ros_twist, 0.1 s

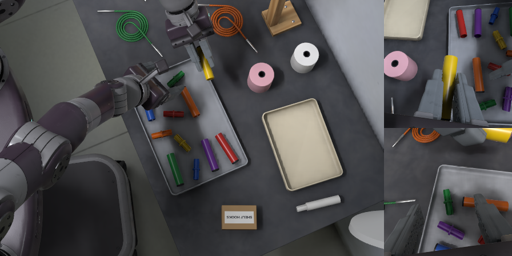R 412 214 91, 52 37 -77, 57 -82 -1, 69. L 503 225 139, 26 -59 -76, -96 -13 -23, 18. Base. Camera 413 -212 1370, 3 23 -97, 99 -15 0

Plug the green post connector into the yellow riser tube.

right_twist: {linear: {x: -0.002, y: 0.009, z: -0.032}, angular: {x: 0.00, y: 0.00, z: 0.00}}
right_gripper: {position: 0.030}
left_twist: {linear: {x: 0.000, y: 0.000, z: 0.000}, angular: {x: 0.00, y: 0.00, z: 0.00}}
left_gripper: {position: 0.000}
cmd_vel: {linear: {x: 0.000, y: 0.000}, angular: {z: 0.00}}
